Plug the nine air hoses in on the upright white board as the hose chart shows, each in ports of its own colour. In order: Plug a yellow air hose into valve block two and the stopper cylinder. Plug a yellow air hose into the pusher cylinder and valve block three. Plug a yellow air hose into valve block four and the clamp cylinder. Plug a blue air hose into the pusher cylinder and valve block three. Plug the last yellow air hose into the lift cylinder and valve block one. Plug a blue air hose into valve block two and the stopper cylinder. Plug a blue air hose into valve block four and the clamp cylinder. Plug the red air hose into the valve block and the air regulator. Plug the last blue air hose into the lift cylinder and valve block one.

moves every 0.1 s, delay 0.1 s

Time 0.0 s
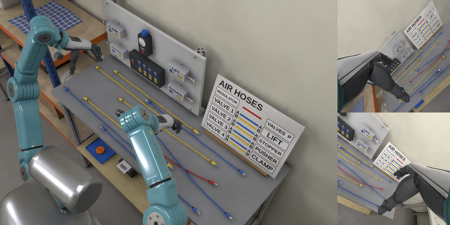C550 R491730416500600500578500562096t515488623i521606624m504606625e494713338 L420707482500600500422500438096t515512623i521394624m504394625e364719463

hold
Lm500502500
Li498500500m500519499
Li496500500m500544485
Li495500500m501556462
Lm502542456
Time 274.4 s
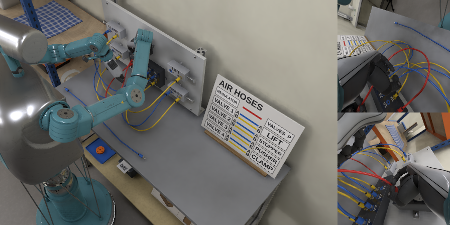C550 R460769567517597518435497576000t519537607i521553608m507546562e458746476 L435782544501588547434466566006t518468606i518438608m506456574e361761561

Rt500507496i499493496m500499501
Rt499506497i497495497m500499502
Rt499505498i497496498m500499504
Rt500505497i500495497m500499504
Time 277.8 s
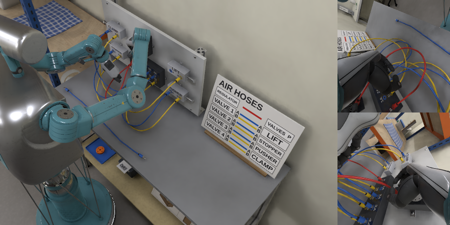C550 R458765565519597516440498580006t518532606i518562607m506544574e459746475 L429783545499588548427467559006t518468606i518438608m506456574e358770556

R498499467501514497500 L471514508502483495500
R499509459500515497500 L472516509502482495500
R500517455500516498500 L473517510502482495500
R501522454500516498500 L473516511502482495500
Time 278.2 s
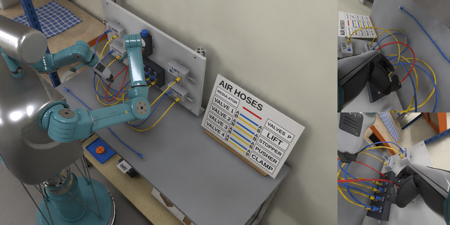C550 R458764551526596513456500590006t518532606i518562607m506544574e464754464 L417789548494587549412472538006t518468606i518438608m506456574e344775559

R503527455500516497500 L473516511502482495500
R504530456500517497500 L473517511502483495500
R504532457500517497500 L474517511502483496500
R504533458500516497500 L474517511502483496500
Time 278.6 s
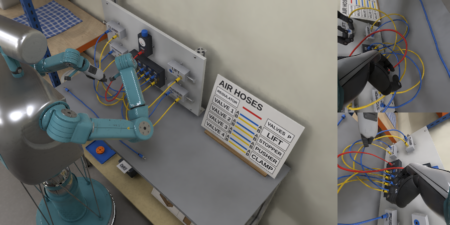C550 R459775532533594507479499598006t518532606i518562607m506544574e467765447 L406796553488586549403479513006t518468606i518438608m506456574e330781557

R505535458499516497500 L474516510502483495500
R505535458499516497500 L473516510502483495500
R504534458500516497500 L473516511502482495500e470508486
R504534458500516497500 L474517511502482495500e471508484
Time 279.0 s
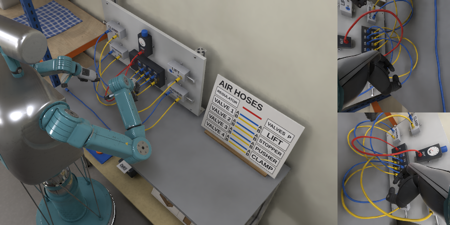C550 R461789514537593499503500600006t518532606i518562607m506544574e464774428 L394803557482586547402486488006t518468606i518438608m506456574e316784554

R505534458500516497500 L474517510502483495500
R505534458500516497500 L473516510503483495500
R504532458500516497500 L473515510502483495500
R502530456500516496500 L473515509502483496500
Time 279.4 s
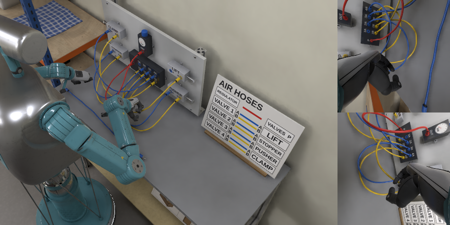C550 R463804495540591491527498596006t518532606i518562607m506544574e459777409 L383810562476587544407494463006t518468606i518438608m506456574e304786548

R500527455500515496500 L474515508502484496500
R498524456500514497500 L474514508502485496500
R497522461500514498500 L474515507502486496500
R496521467500513498500 L475517506502487496500
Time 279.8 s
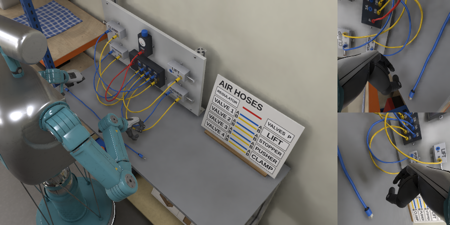C550 R464815476541589482547496588006t518532606i518562607m506544574e452776393 L371816565472587540419501442006t518468606i518438608m506456574e293785543

R496519475500510498500 L478517504502489497500
R497517482500508498500 L482515503501491498500
R498513489500506498500 L487513502501494499500
R499509494500504499500 L491509501501496499500
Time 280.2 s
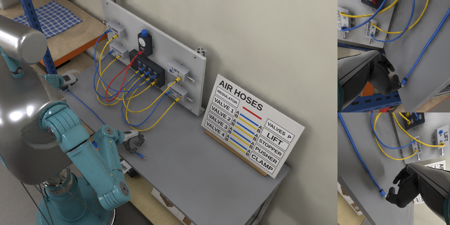C550 R462823465540588477560493580006t518532606i518562607m506544574e447776386 L361823567470588537430506429006t518468606i518438608m506456574e286784538

R499505497 L495505500
L498502500500499500500
hold
hold
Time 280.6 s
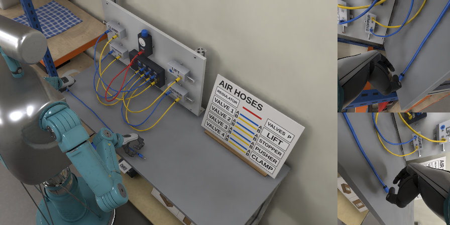C550 R462826463540588475563493577006t518532606i518562607m506544574e445776385 L359826567469588537433507426006t518468606i518438608m506456574e284783537

R501503500 L501503500
R501507501 L501507500
R501511501 L501511501499499500500e502500501
R501514501 L501514501
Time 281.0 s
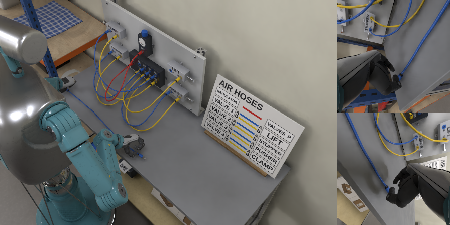C550 R462828463540588475563493577006t518532606i518562607m506544574e445777385 L359828567469588536433507426006t518468606i518438608m506456574e284784537

R501515500 L501514501
R501513500 L501513500
R500510500 L500510500
R499506500 L500506500
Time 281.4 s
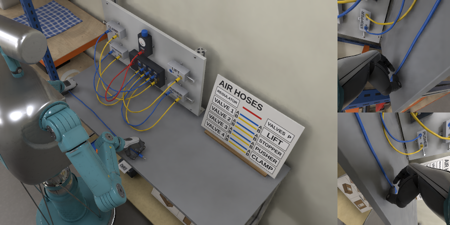C550 R463833463540588475563493577006t518532606i518562607m506544574e443778386 L360833568469588535433506426006t518468606i518438608m506456574e285784536

R500503500 L500503500
R500502500t500500501
hold
Rt501500502 Lt501500501
hold
Rt501504501i500495500 Lt501496501i501505500
hold
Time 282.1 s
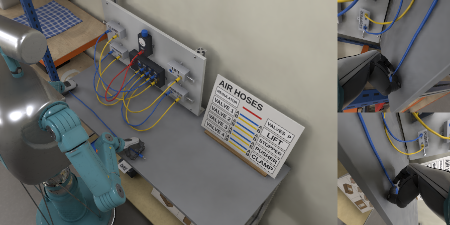C550 R462834463540588475563493577005t517533606i518562607m506544574e443778386 L360834568469588535433507426006t517468606i518438608m506456574e285784536

Ri501495500
R501502500499500500500i501495500 Lt500498500i500505500
Rt501501500 Li500505500
Rt501502500i500495500 Lt500498500i500505500
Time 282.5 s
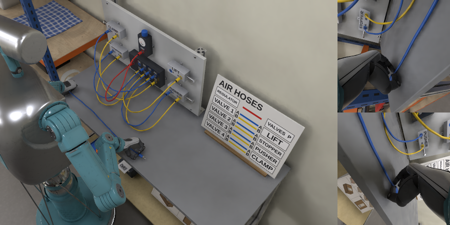C550 R462834463540588475563493577000t517536606i519557608m506544574e443778386 L360834568469588536433507426000t517464606i519443608m506456574e285784536

Rt501499499i500498499 L499502500500500500500t501498500i501505500
Rt501504497i501495497m500500498 Lt501497500
Rt502508495i502491495m500500497 Lt500496500i500501500
Rt502510495i502491495m500500497 Lt500497498i500504498m500500499
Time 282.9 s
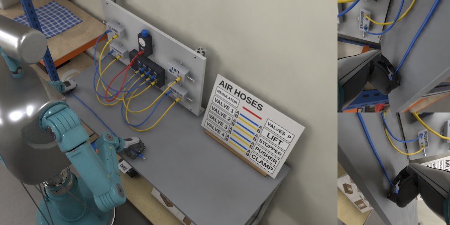C550 R463834464540588475563493577000t517536605i519555607m506544574e443778386 L360834568470588536433507426000t517464607i519446608m506456574e285784536

Rt501509496m500500497 Lt501493496i501508496m501500497
Rm500500497 Lt501490494i502512493
R499501499m500500497 L499502499i502511494m500500497
R499499499m500500497 L499500499m500500497
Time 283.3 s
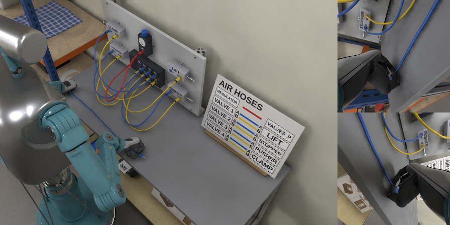C550 R463834463540588475563493577000t518537605i521554607m506544570e443778386 L360834568470588536433507426000t517462606i519446608m507456572e285784536

R499496499i500491496m500500497 L499497499t501491495m500500497
R500491500t501507497i500492497m500500497 L499492499t500493496i499507496m500500497
R500487500t500504498i499495498m500500497e506496500 L500487500t500496498i499505498m500500497
R500484500m500500497 L500484500t500497498i499504498
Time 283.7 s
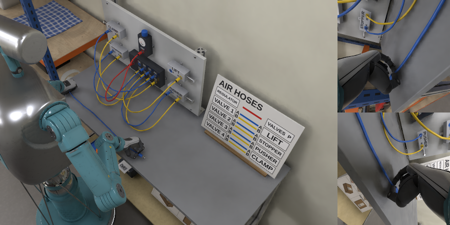C550 R462832463540588475563494577000t518537606i520554607m506544566e443778386 L360832568469588536433507426000t518462606i521447608m506456568e285784536

R500486500m500501498 L500485501
R501489500t501505498 L500489501
R501493500 L500493500t500495498i500505497m500499499
Lm500499498
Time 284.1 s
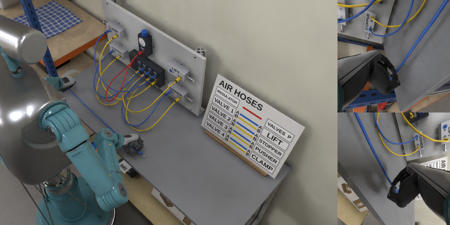C550 R462826463540588475563494578000t517536606i519554608m507544563e445776386 L360826568469588536433507426000t518463606i520447608m506456566e285783537

Lm500499498
R500500500 Lm500500498
hold
Lm500500499
Le500506489
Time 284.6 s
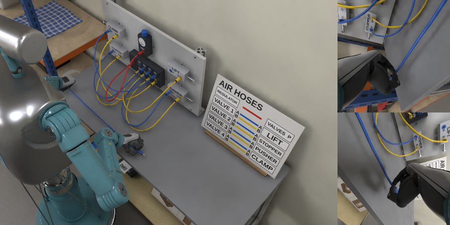C550 R462826463540588475563494577000t517536606i519554608m507545563e446776386 L360825568469588536433507426000t517463606i519447608m506455563e285783537

Le500512474
L500500500e501514466
Le504513464
Le506512463
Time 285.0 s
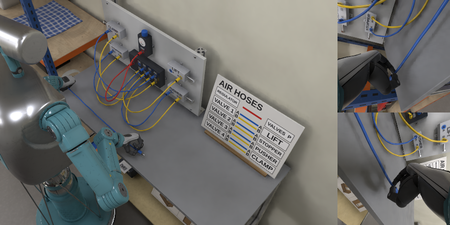C550 R462826463540588475563494577000t517536606i519554608m507545563e446777386 L360825568469588535433507426000t517463606i519447608m506455563e285787529

Le505508473
hold
hold
hold
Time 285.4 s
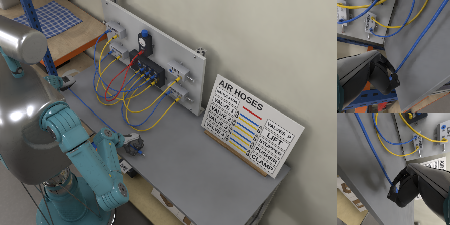C550 R462826463540588475563494577000t517536606i519554608m507545563e446777386 L360825568469588536433507426000t517463606i519447608m506455563e287791518

hold
R503496503500498500500 L502495503500502500500
R507492508500496501500 L506489506500504499500
R513485515500494501500 L514482508500507499500
R517479520500492502500 L521476509500510498500
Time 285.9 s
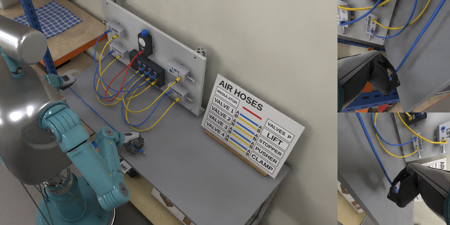C550 R464824465541588476561494579000t517536606i519554608m507545563e447776386 L361823569471588537431507428000t517463606i519447608m506455563e287791520

R520472525500490502500 L530470510500513498500
R520467528500488502500 L536466509499514497500
R519464529500488502500 L540465505499515497500
R516462527499487503500e524485518 L541466502499516497500
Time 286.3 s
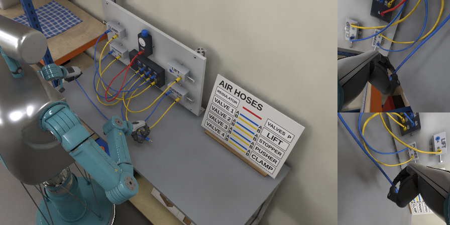C550 R472813475541589481549496587000t517536606i519554608m507545563e455773391 L373811573480589541420509441000t517463606i519447608m506455563e294792530

R512462525499487503500e524484517 L539467498500517497500
R509462523500486503500 L537469495500517497500t501494497
R506464520500486503500 L534472490499518497500t501495497
R504466517500486503500 L531475488499518496500
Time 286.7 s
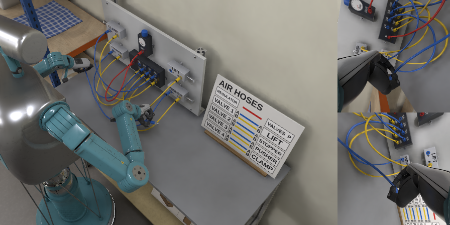C550 R477797486541590488532498595000t517536606i519554608m507545563e465767399 L390797573494590544408512462000t517463606i519447608m506455563e308791541

R501470516500485503500t501507497i501494497 L527479485499518496500t501494497
R500471515500485503500i501493496 L524482484499519497500t501495498
R499473515500485503500t501509496 L524484484499519497500
R500474516500485504500t501507497 L525487487499518496500t501494498
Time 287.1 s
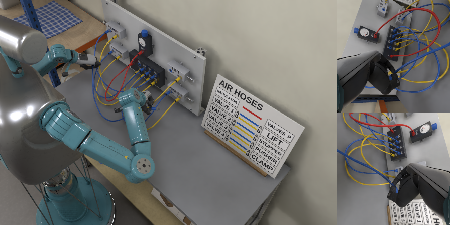C550 R478783494539592496510500599000t517536606i519554608m507545563e470761404 L403788566509590542402516487000t517463606i519447608m506455563e316789547

R501475517500485504500t501508496i501492495 L528491490499518496500t501495498
R503476518499485503500t501509495i502491495 L530494493499519496500t501494497i501506497
R505479520499485503500t501510495i502490494 L532495495499519496500
R506481522500485503500 L532497497499519497500t501493497i501506496
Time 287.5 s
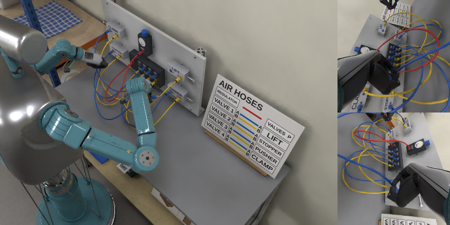C550 R478773501535594504488500599000t517537606i519554608m507545563e475757411 L415784562525590537403521514000t517463606i519447608m506455563e322786552

R508484524500485503500 L533497497499519497500t501492496i502507495
R509486525500485503500 L533498498499518496500t501491496i502508495
R510488526500485503500 L532502502499518496500t501490495i502509494
R512489527500485503500 L530506506499517496500t501490494i501510493
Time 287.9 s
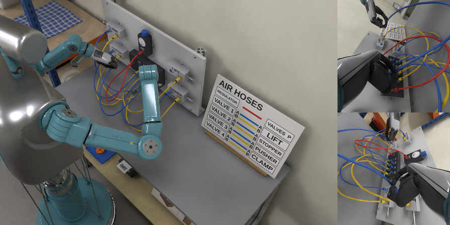C550 R481766511529595510466500594000t518537606i521553608m507545563e477754423 L430782560537589527412525539000t518462606i521447608m506455563e330781556

R512493527500485503500 L527511510500515497500
R511498524500486502500 L524515513500512498500i502510494
R510506519500488502500 L520518513500508498500
R509512515500490501500 L517520511500505499500
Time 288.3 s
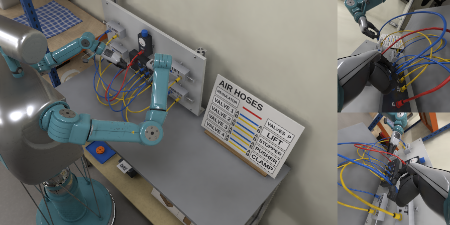C550 R485763523521596515446498584000t518537606i521553608m507545563e478750436 L442787563546587517424529558000t517462606i519447608m506455563e338777559

R507515510500493501500 L514519508
R506515506500495501500 L511515506t500491496i500509495
R504512503500497500500t501509495i500492495 L508511503t500494497i499506496m500500499
R502508502500498500500t500506497i499495497 L505507502t500496498i499504497
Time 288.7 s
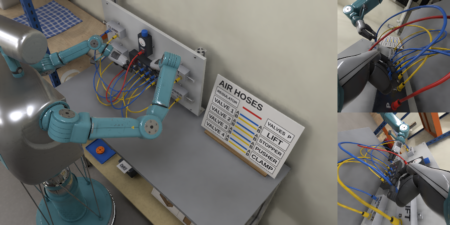C550 R489769528517597517437497577000t518537606i521553608m507545563e476750442 L448794567547587515427529561000t518462606i521448608m506455563e344776558

R501504501t500505498 Lm500500501
Lt501495498i501505497
L500500500m500500501
hold
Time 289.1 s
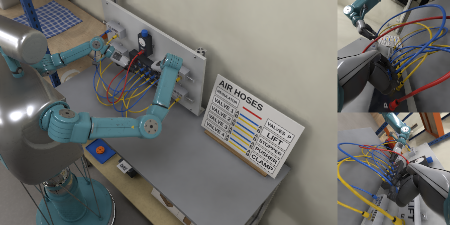C550 R489771528517597518435497576000t517537606i519553608m507545563e476751443 L450796568547587515426529561000t518463606i519447608m506455563e345776558

Lm500500499
hold
hold
L501501501
L503503503
